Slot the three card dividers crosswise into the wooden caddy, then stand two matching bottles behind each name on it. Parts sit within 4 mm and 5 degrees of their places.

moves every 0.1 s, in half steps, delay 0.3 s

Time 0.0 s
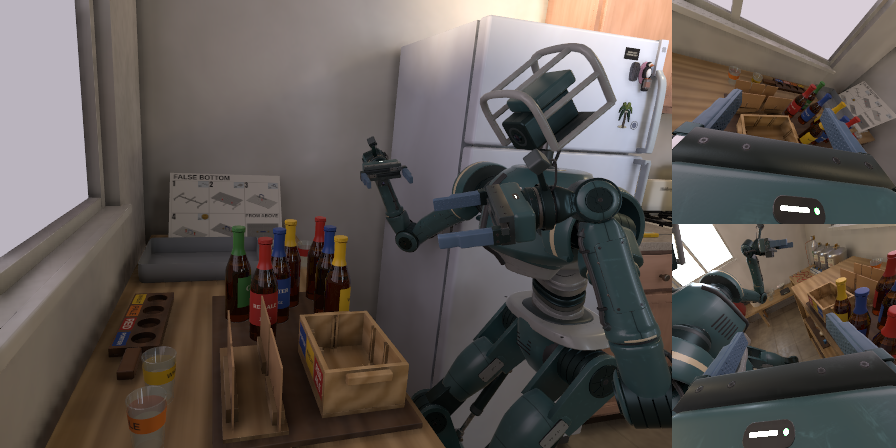C513 R543538552516522404402516488110e572590608 L543534414405526520513473595110e624588389

hold
R500494500 L500494500
R500482500e500482500 L500482500e500482500
R500464500e500464500 L500464500e500464500
R500450500e498452501 L500450500e499450498
R500448500e496450502 L500448500e497448495
R500452500e498452501 L500452500e498452496
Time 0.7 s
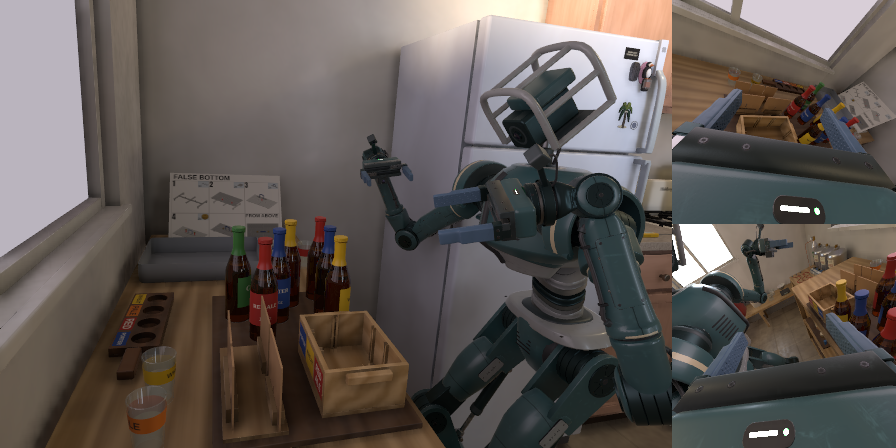C513 R543532552516522404402516488110e572586609 L543528414405525520513473595110e623584389

R500456500e500456500 L500456500e499454498
R500462500e504460498 L500462500e502462504
R500476500e507472496 L500476500e505478511
hold
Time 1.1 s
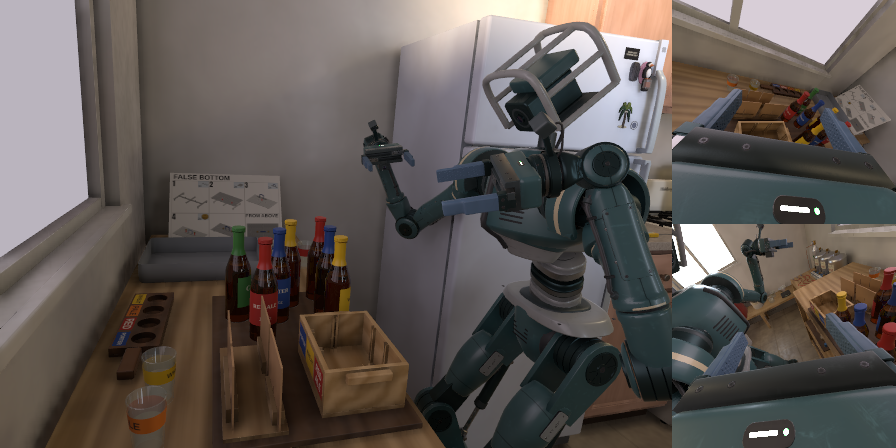C513 R543522552516522404402516488110e571576609 L543518414405526520513473595110e623573388

hold
hold
hold
hold
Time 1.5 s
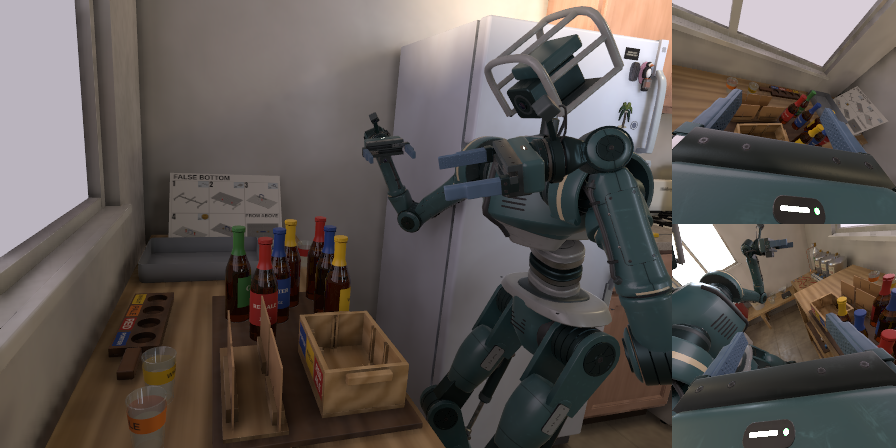C513 R543520552516522404402516488110e573573608 L543516414405525520513473595110e624571389

R491502500504506498500 L494506510495506496497
R479506499509514495495 L488514520491512491491
R468510498514520493500 L480520531486518487500
R461512498518526491494 L476526537483522484494
R453514497521530489500 L474530542479526481500
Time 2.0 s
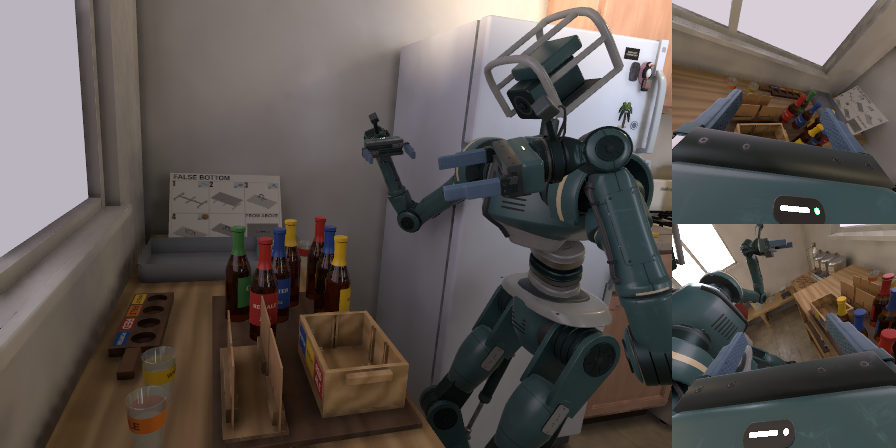C513 R542520552513523404402517491110e573572610 L542517416406528522515474596103e623569388

R453514499521530489497 L474532542478528480494
R453514499521530489500 L474532542478528480500e469456480
R453516499521532489496 L473532543479528481494e458462488
R453516501521532489500 L474530542479526481500e449468497
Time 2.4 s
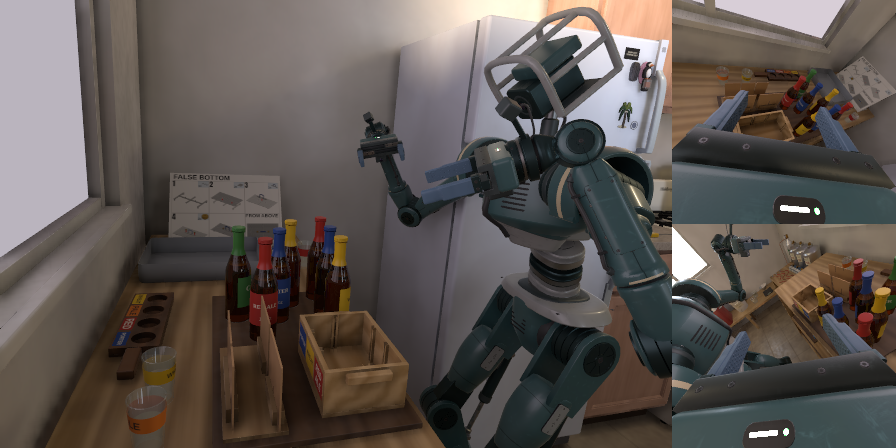C513 R532524551496538407404525515099e573566615 L537523425417544533530486594089e621560383

R453514501521532489497 L476530541479526481494e443472502
R453514501521532489500 L476530541479528481500e436478510
R456516502521530489496 L473532540478528480494e429484518
R454514503521530489500 L473532540478528480500e428486526
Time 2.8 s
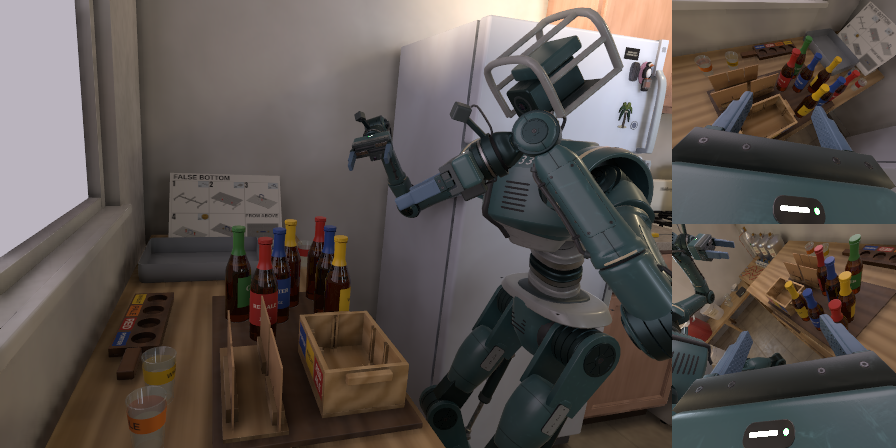C513 R522527552479553418413528540092e572558620 L532530434431561540547495588077e611553382

R454514503521530489497 L475532540479526481494
R456514502522532491500e471472492 L475530540479526481500
R457514504522532491497e468476485 L475530540479526481494e438474527
R457514504520532490500 L475530540478528480500e446460521
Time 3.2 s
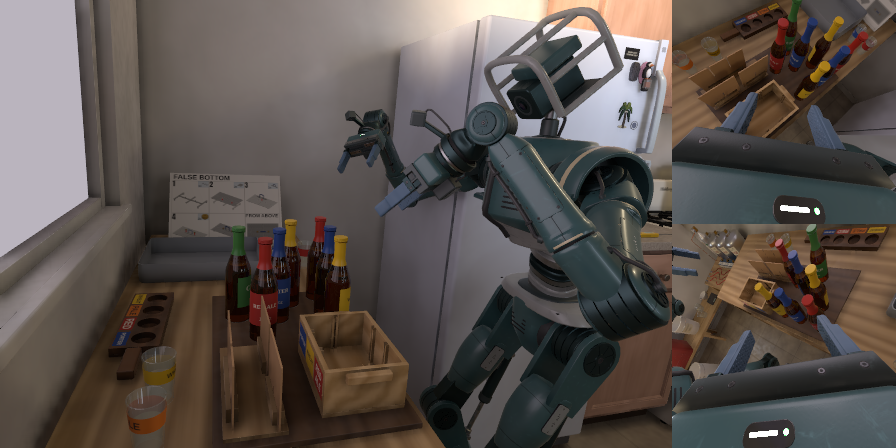C513 R513530552468567433426527562085e568550621 L526537442449576541563501577065e596549387

R457514504520530490496 L476530537479526481494e449458524
R459514503521530489500e469462482 L478528536481526480500e449462528
R460512505521530489497e472450489 L477526534482526482500e452466533
R461512507521530489500e475446490 L482520527484520486500e464466525
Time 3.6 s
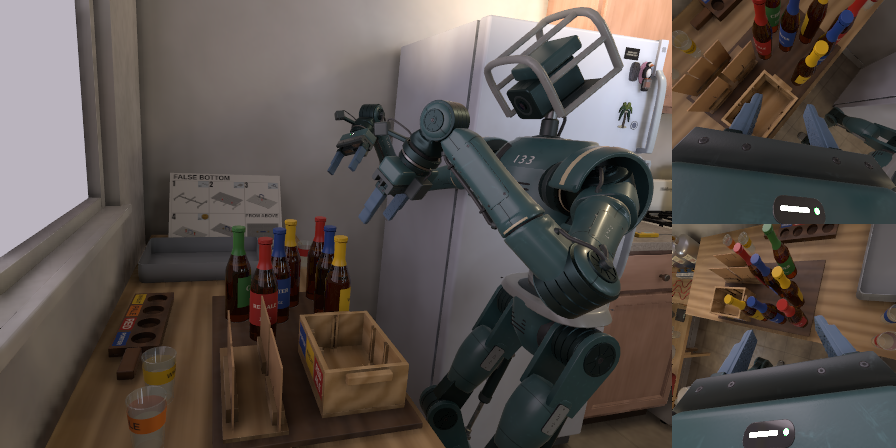C513 R505533553461577450442522578078e560545617 L522542449466587537576502565055e584542392

R460512505521530489497e473450482 L488514520488514490500e472478521
R462512504521530489500e470454477 L494508510e488488511
R464512505520528490500e473462473 L497502504499502498497
R471510504514522493500e479472477
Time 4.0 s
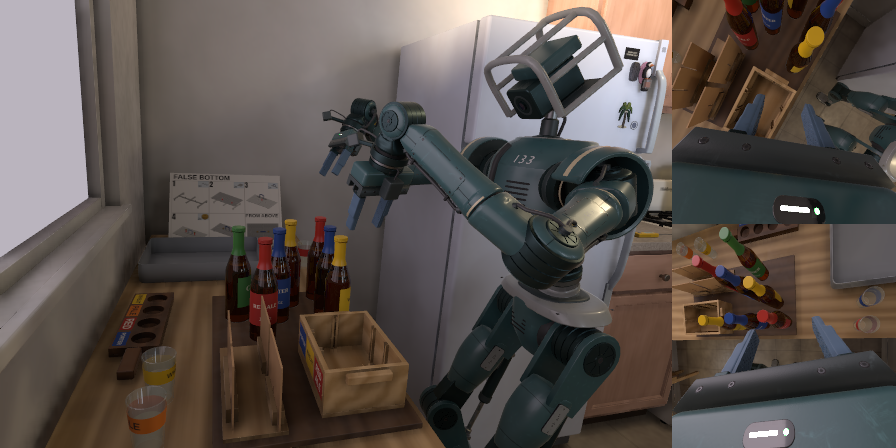C513 R495536554459588474465511593072e554534614 L518547456483594528586500551053e576536398

R479506502511516495500e484478481
hold
R498500501502504499497
R500498500500500500497 L500498500
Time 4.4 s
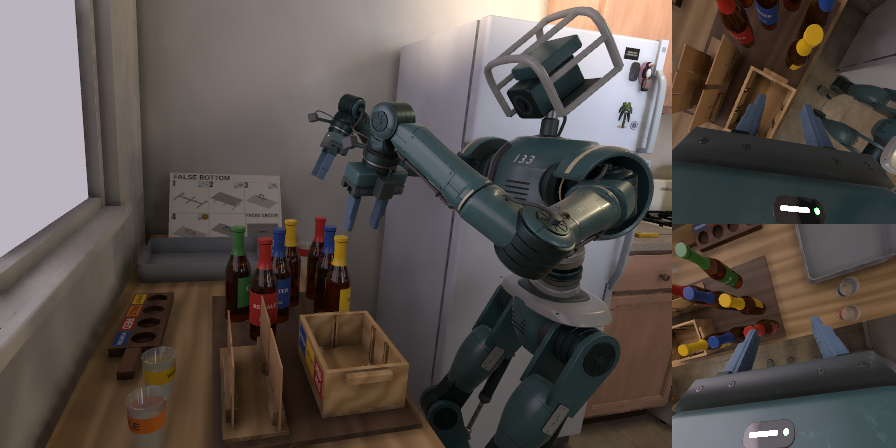C513 R489538555462592491481501598072e550528609 L517548456484595528587500550050e575535399

hold
hold
hold
B500501499
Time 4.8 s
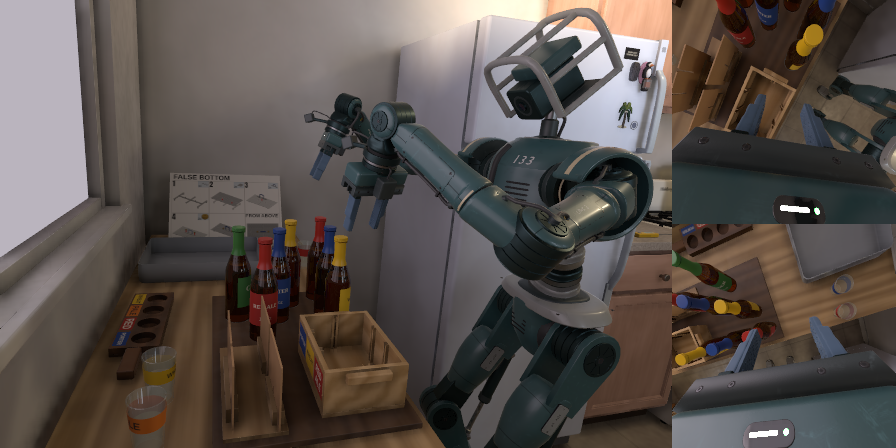C513 R489538555462592493482500598069e549527609 L518548456484595528587500550050e575536399

B501505497
B503510494
B505515491
B506520488
B507524485
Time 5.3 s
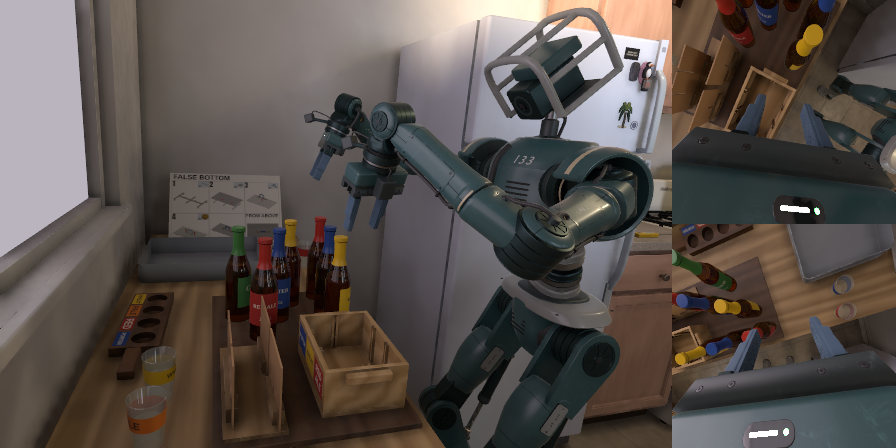C513 R489538555462592493483501598069e550527608 L517548456484595528587500550050e574536397

B509528482
B510531480
B511534479
B511537477
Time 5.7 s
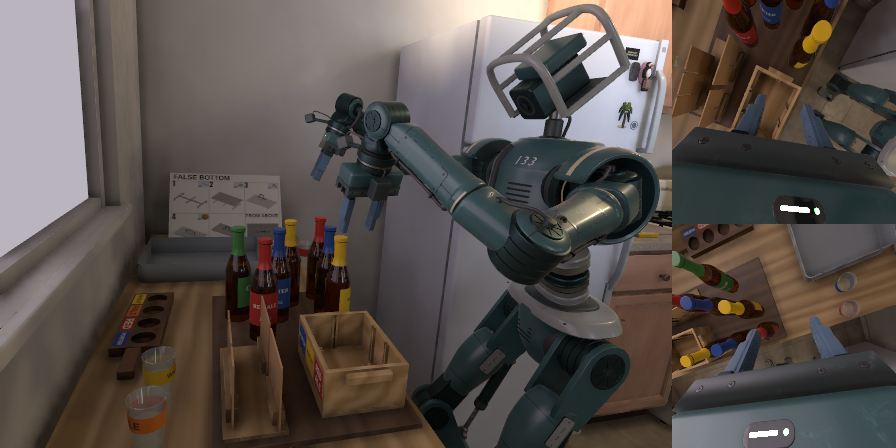C513 R490538550462592494487501599069e553527601 L514548450485595529589500546050e568536390

B512538476
B512539476
B512538476
B511537477
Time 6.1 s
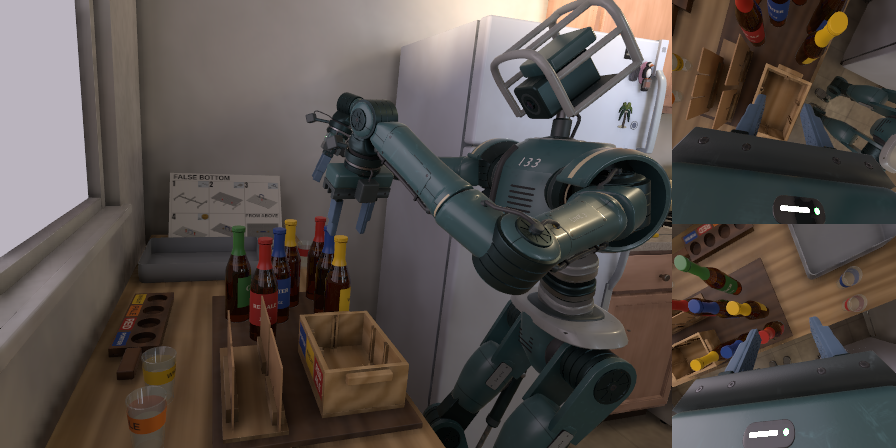C513 R490538545461592497493501600069e557527591 L509548444487595529591500541050e558536379

B511535478
B510533479
B510530481
B508527483
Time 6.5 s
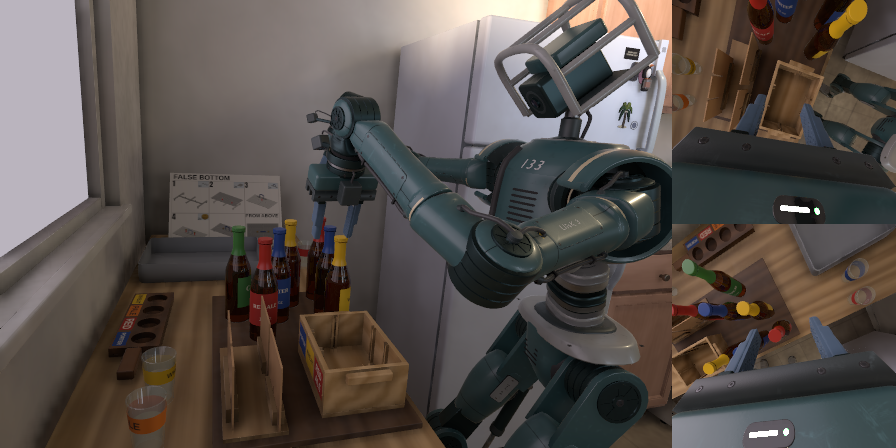C513 R491538537461592500500501600069e560527580 L501548435489595530594500534050e547536368

B507522486
B505517489
B504512492
B502508495
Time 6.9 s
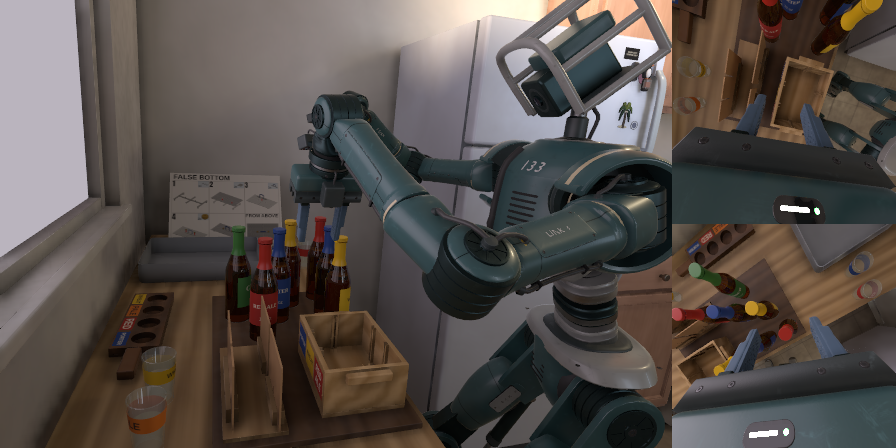C513 R491538533461592501505500600069e562527571 L496548431491595531596500529050e539536361

hold
hold
hold
hold
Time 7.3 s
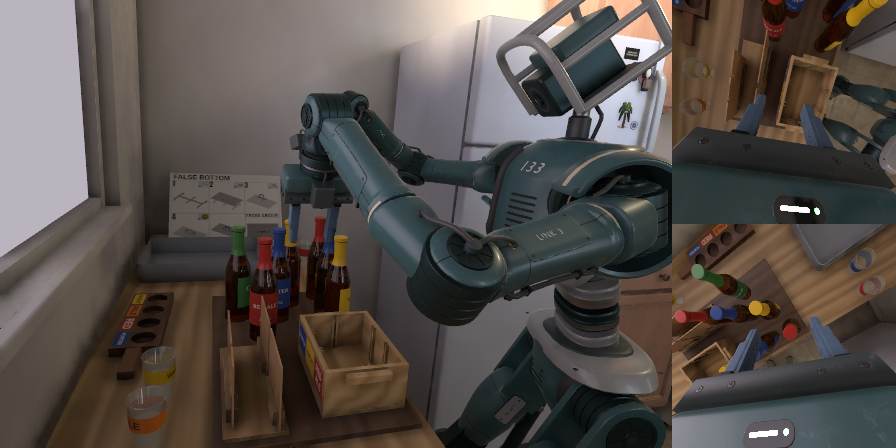C513 R491538531461592502507500600069e563527569 L494548429491595531596500527050e536536358

hold
hold
hold
L485514497e502494495
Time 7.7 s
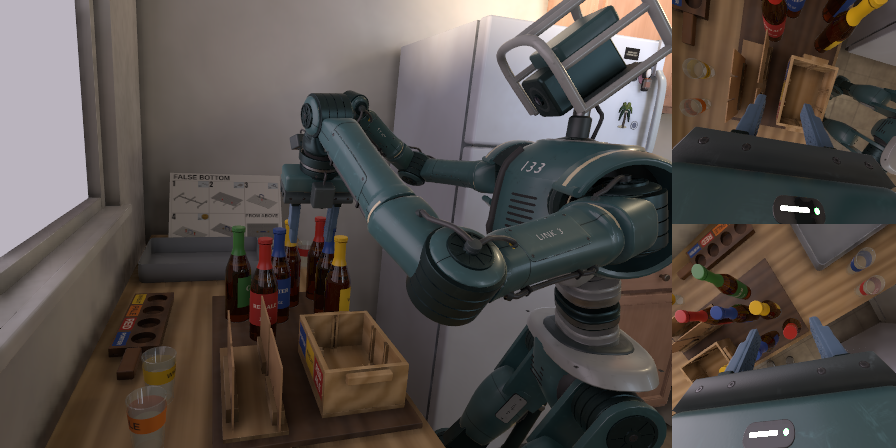C513 R491538531461592502507501600069e563527569 L494548429491595531596500527050e536536359

L468532490500500500495e505492488
L445552481
L432568476498500501493
L425576476497502499500
L422578475497502499496
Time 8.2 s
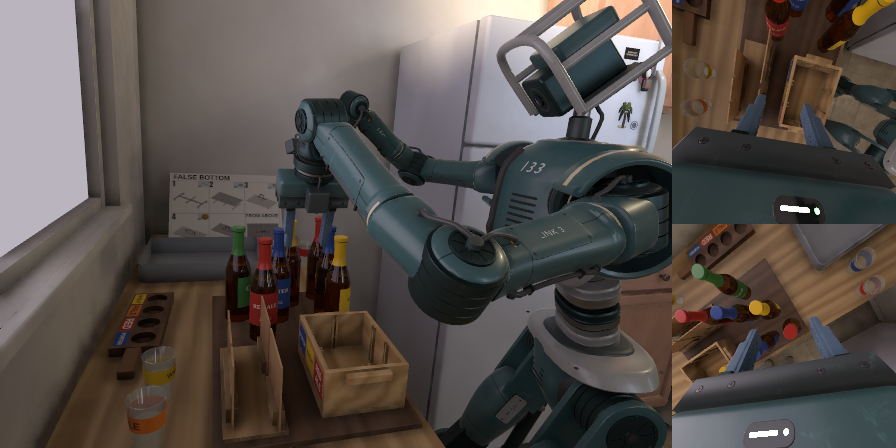C513 R491538531461592502507501600069e563527569 L488554427491595531596500527045e537535357

L422576475
L426572475
L441558481
L460542487498500501500
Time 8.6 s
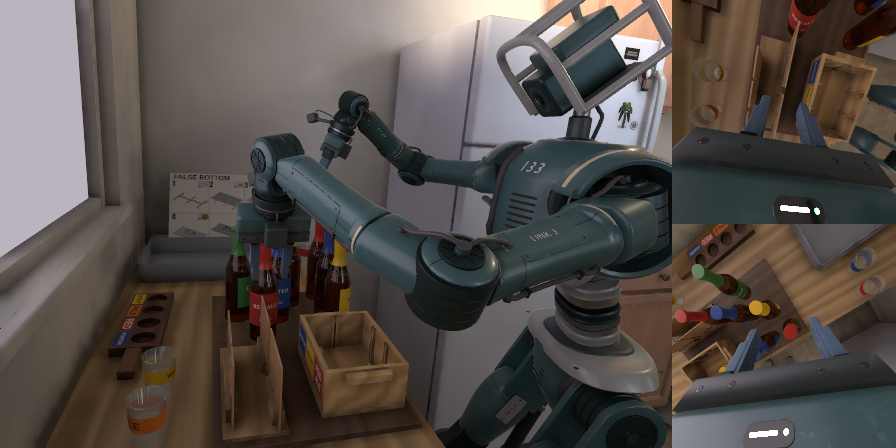C513 R491538531461592502507501600069e563527569 L472569422493595530597499526038e535539362

L478522493
hold
hold
hold
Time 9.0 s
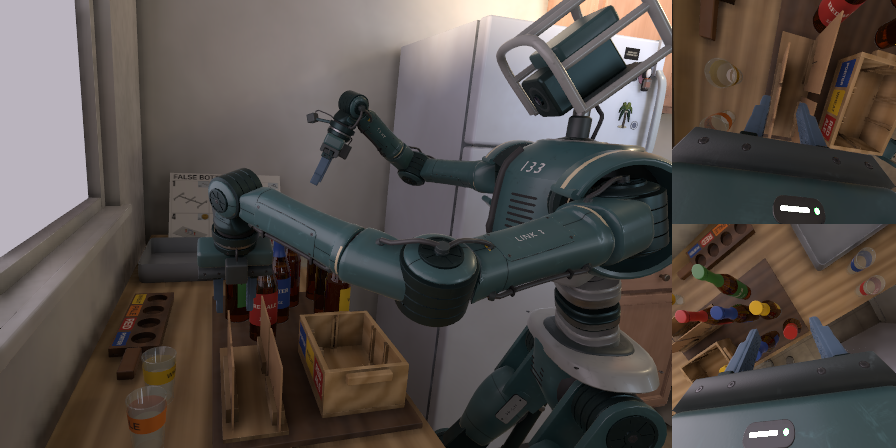C513 R491538531461592502507501600069e563527569 L463579419493595529597499526038e533540368

hold
hold
hold
L498514501500500500496
L499532503500500500489
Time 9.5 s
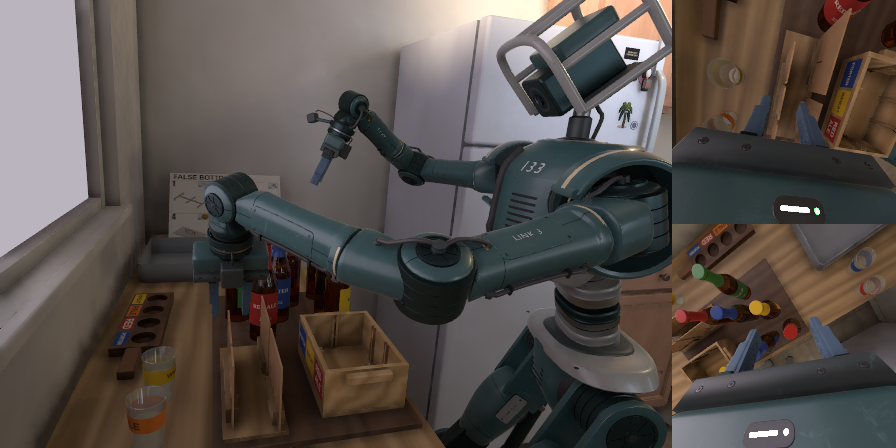C513 R491538531461592502507501600069e563527569 L463578419492595529597500526038e533540368

L500552504
L500564504500498500492
L501570502
L501568502
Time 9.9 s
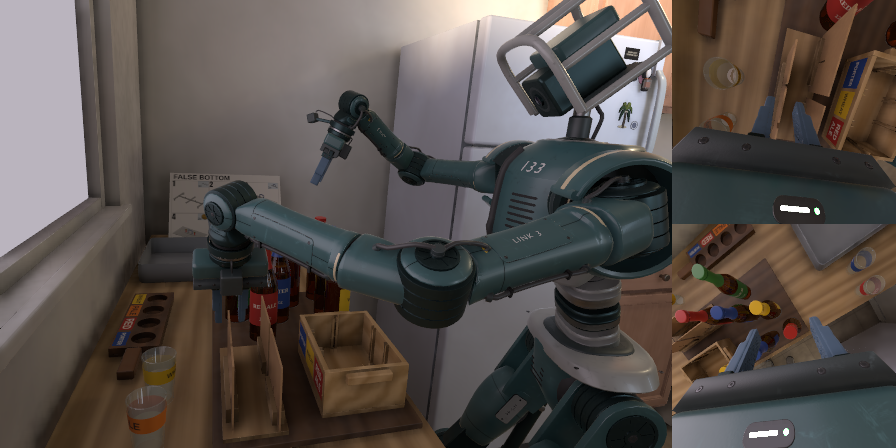C513 R491538531461592502507501600069e563527569 L463586419492595529597500526022e533542368

L500554500
L500536500
L499520498
L500506500
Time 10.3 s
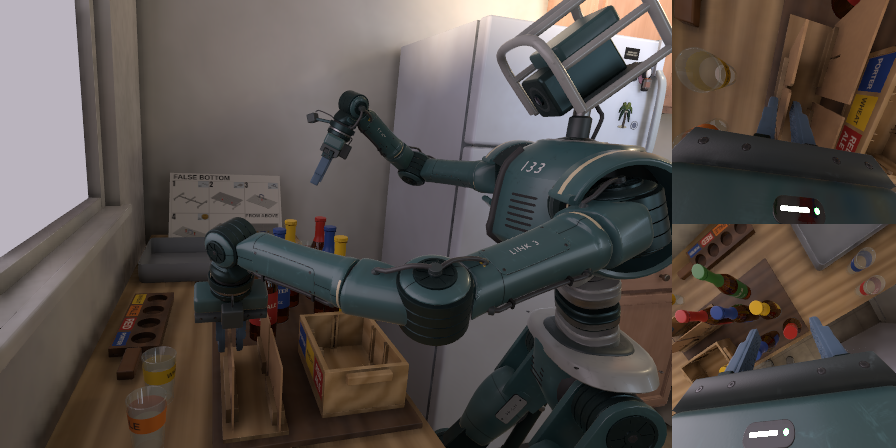C513 R491538531461592502507501600069e563527569 L463599420492595529596500527018e534548370

hold
L500500500500500500482
hold
L500500500
hold
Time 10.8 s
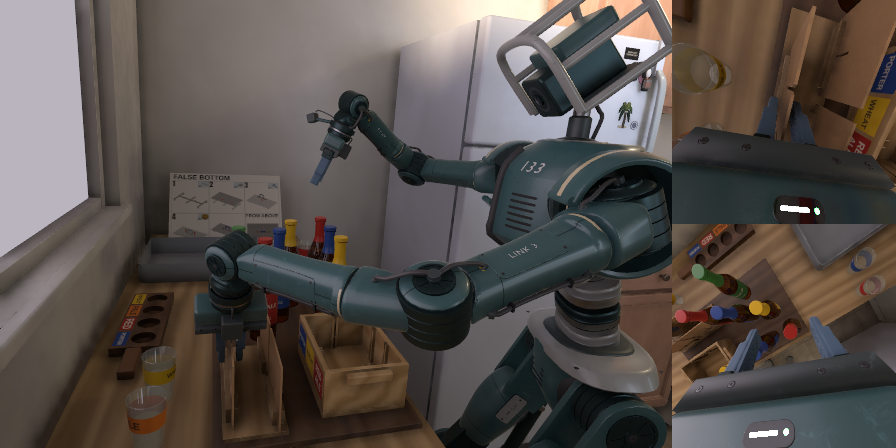C513 R491538531461592502507501600069e563527569 L463600420492595529596500527018e535549370

hold
hold
L500480500
L500454500
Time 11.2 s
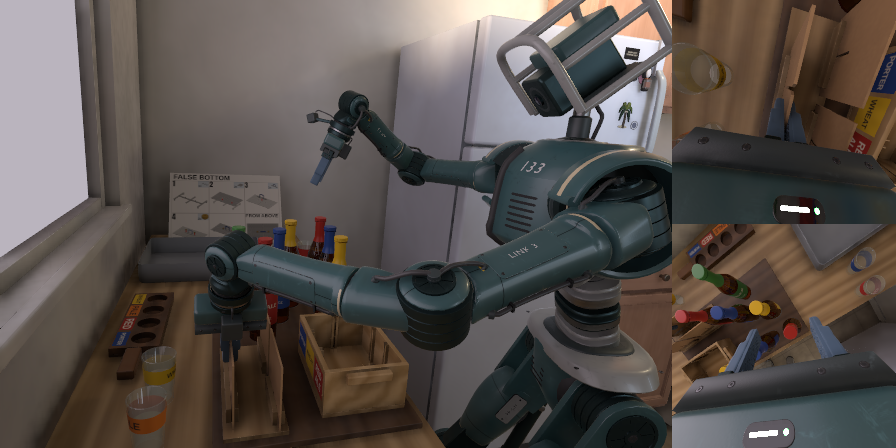C513 R491538531461592502507501600069e563527569 L463600420492595529596500527003e535549370

L500424500
L500406500
L501394502
L506392504
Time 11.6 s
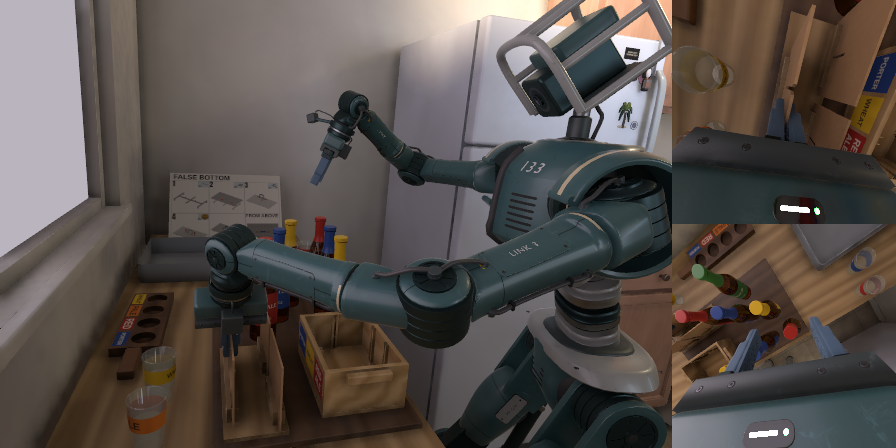C513 R491538531461592502507501600069e563527569 L463594420492595529596500527003e534546369

L533408512503500501500
L564434524
L589464533504500500500
L600486539504500500500
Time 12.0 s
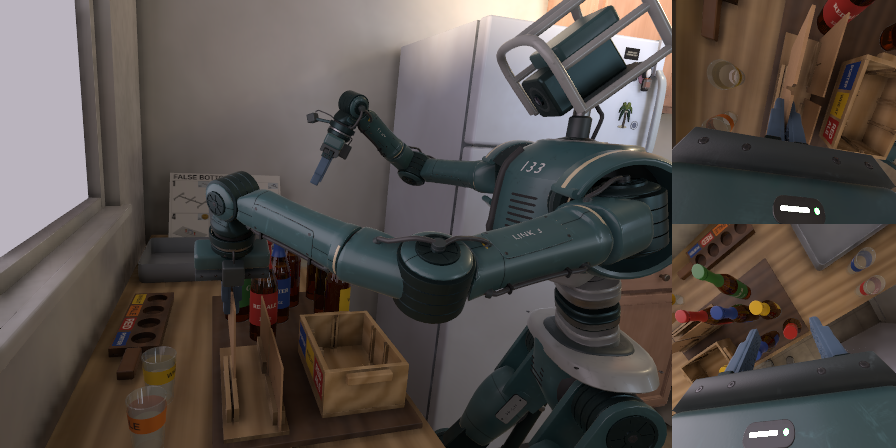C513 R491538531461592502507501600069e563527569 L464573420492595529596500527003e533537366

L606500540504500500500
L609500541506500499500e527528468
L608502539506500499500
L606506540504500500500
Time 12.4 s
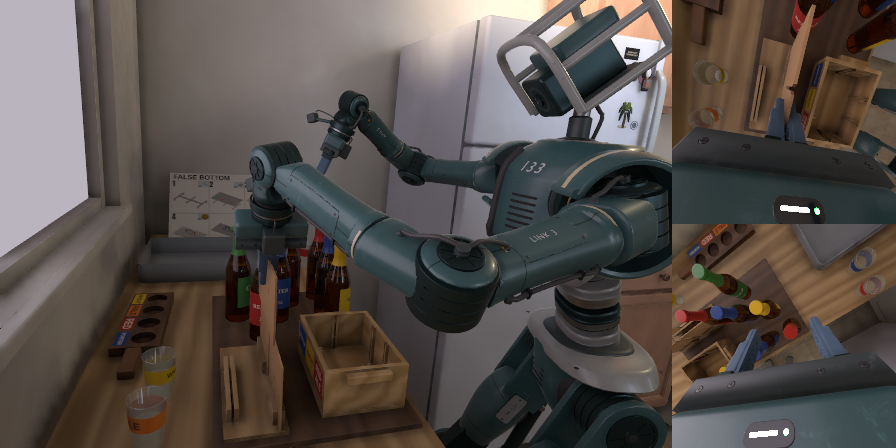C513 R491538531461592502507501600069e563527569 L485566428490594532596501527003e538540357

L600518539504500500500
L588534536504500500500
L557546523
L525546510
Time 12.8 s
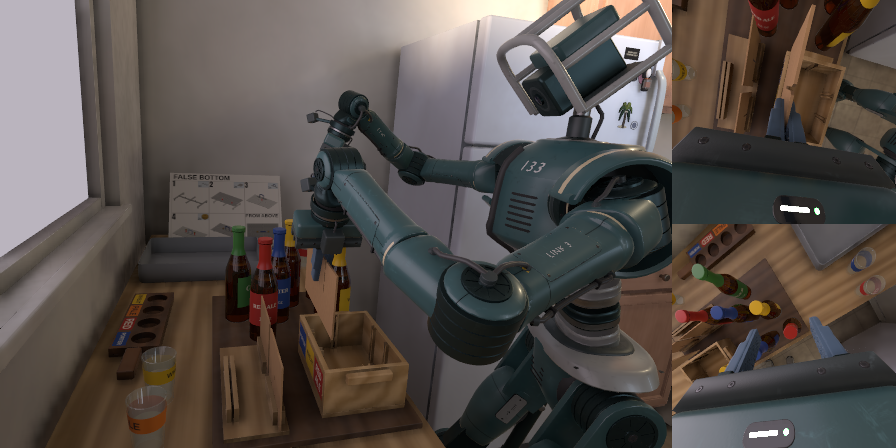C513 R491538531461592502507501600069e563527569 L507567435489593535596501528003e542545352

L508530503
hold
hold
hold
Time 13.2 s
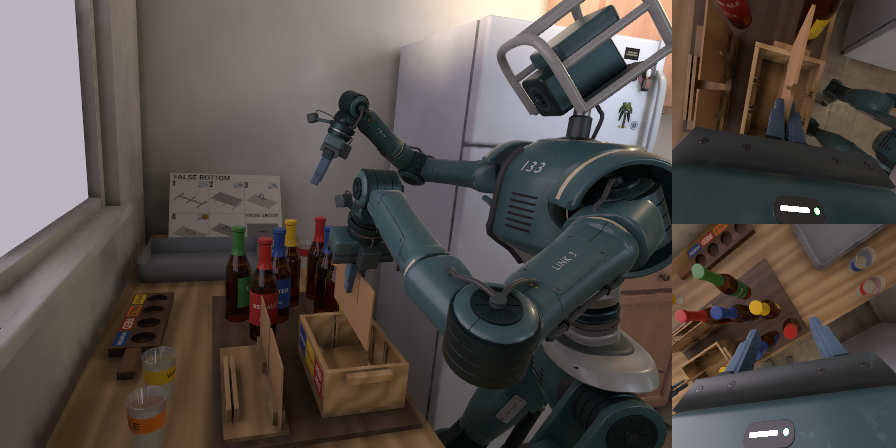C513 R491538531461592502507501600069e563527569 L515576438489593536596500528003e545549351

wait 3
L498508501500502500500
L498516501502504499500
L498518501
L500516500500500500500
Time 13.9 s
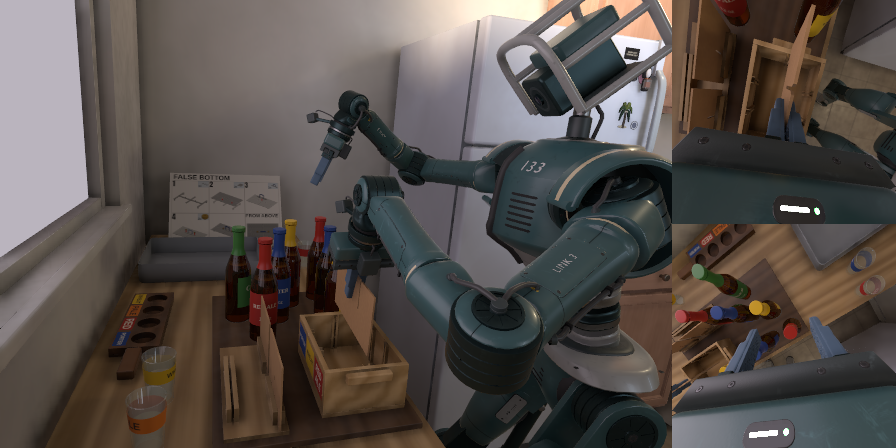C513 R491538531461592502507501600069e563527569 L514576438490592537596500527003e545549351

L501514497
L501512493
L502508490
L503508492
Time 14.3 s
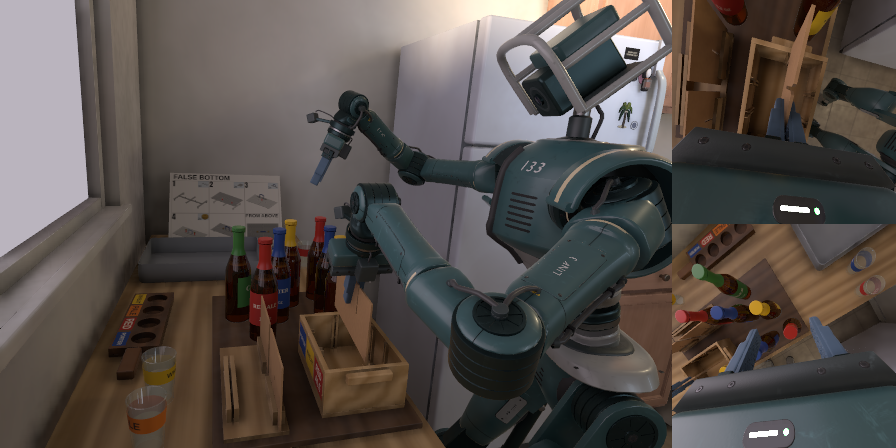C513 R491538531461592502507501600069e563527569 L514580438490592537596500526003e546551350

L503512496495500498500
L501516502490500498500
L498522505487500497500
L496528506489500497500
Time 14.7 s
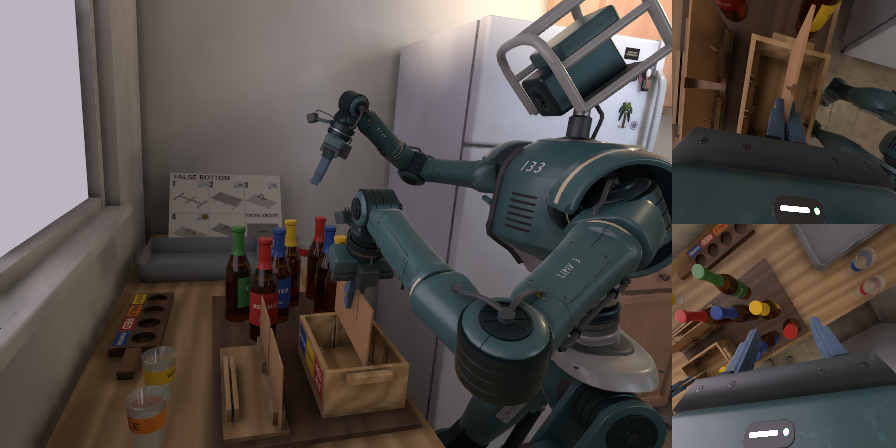C513 R491538532461592502507501600069e563527569 L515581437490593537597500526003e547551349

L498536505494500496500
L499542503497500499500
L501548502
L500548500
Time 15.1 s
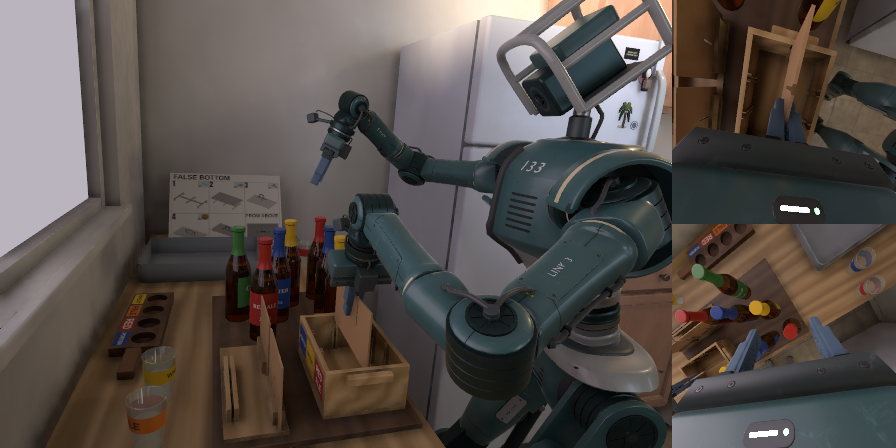C513 R491538531461592502507501600069e563527569 L514587438492595530596500526003e545553353

L500542500
L500534500
L500524500
L500516500
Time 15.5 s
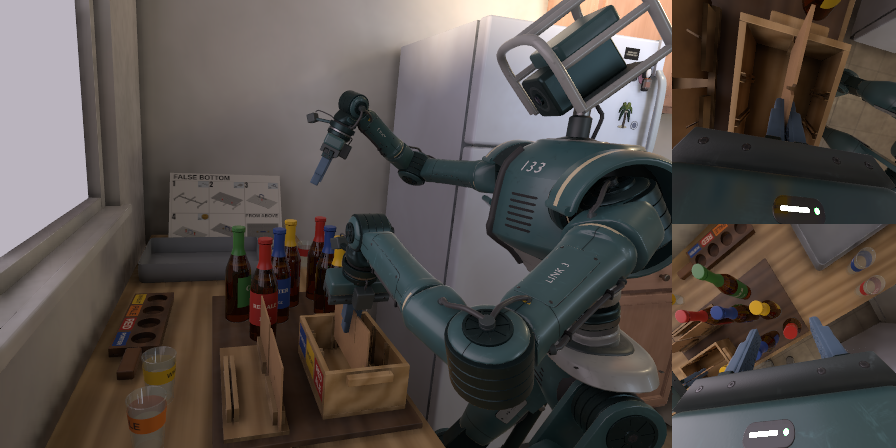C513 R491538531461592502507501600069e563527569 L514597438492595529597500526003e547557353

hold
hold
L500500500
hold
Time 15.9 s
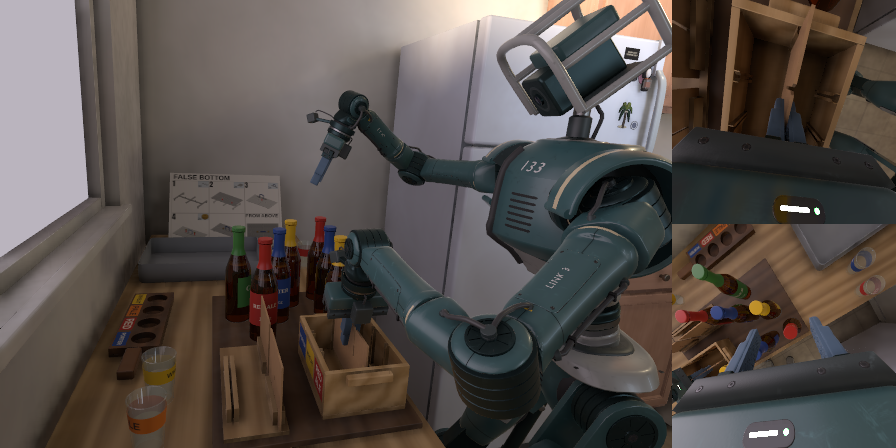C513 R491538531461592502507501600069e563527569 L514601438492595529597500526003e548558353

L500500500500500500514
hold
hold
hold
L500496500500500500503
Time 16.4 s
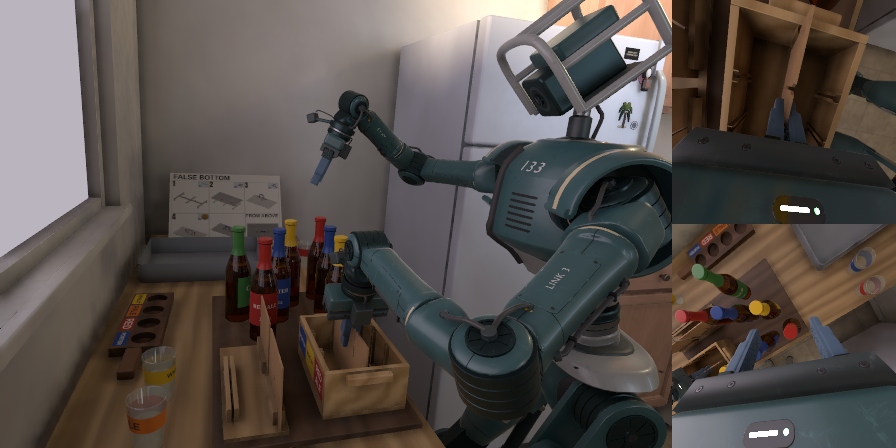C513 R491538531461592502507501600069e563527569 L514601438492595529597500526012e548558353

L500478500
L500454500500500500508
L498422501
L489404501500500500504
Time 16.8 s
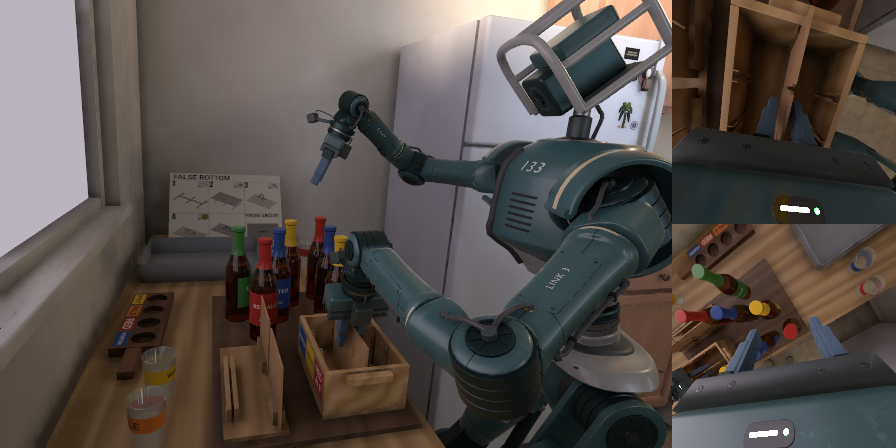C513 R491538531461592502507501600069e563527569 L514599438492595529597500526020e548557353

L458418501
L424448501
L399476500
L388490501500500500504
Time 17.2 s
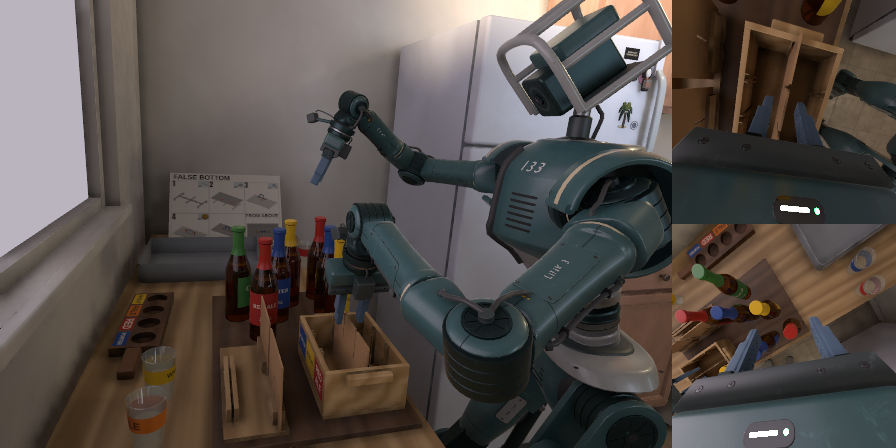C513 R491538531461592502507501600069e563527569 L513584438492595529597500526031e543550355

L386498502
L390502500
L412502500501500502500
L439502500
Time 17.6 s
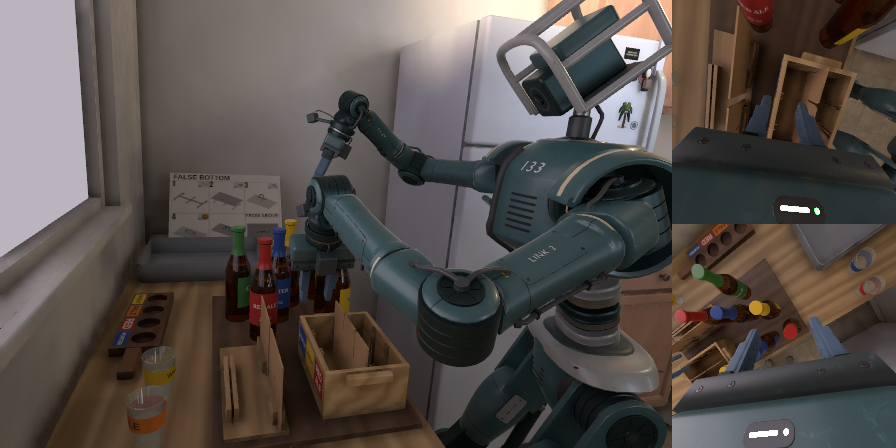C513 R491538531461592502507500600069e563527569 L489578439493595529596499526035e536546364

L469502500
hold
hold
hold
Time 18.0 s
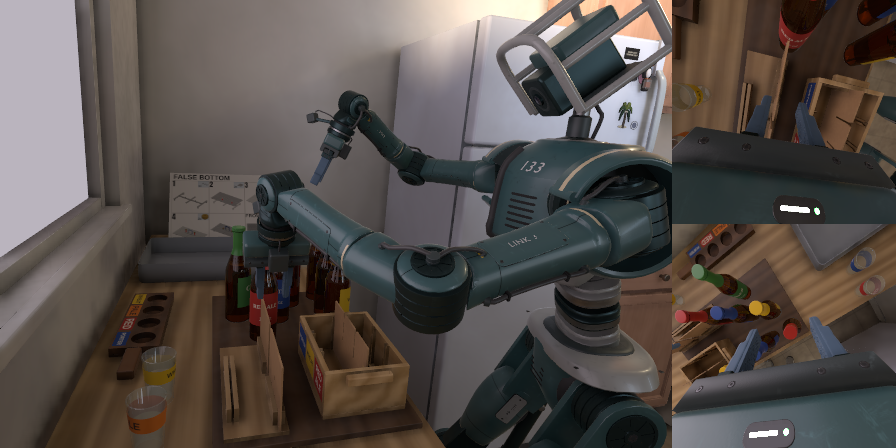C513 R491538531461592502507501600069e563527569 L475579439492595530597500526035e532543371

hold
L500500500
hold
hold
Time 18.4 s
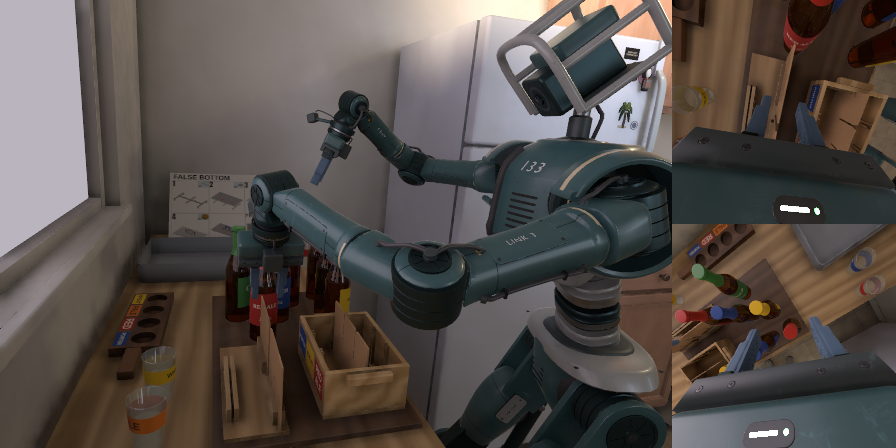C513 R491538531461592502507501600069e563527569 L475579439492595529596500526035e532543371

L500514500500500500497
L501530502500500500491
L501554502500498500500
L501566502500498500492
L501570502
L501566502
L500554500
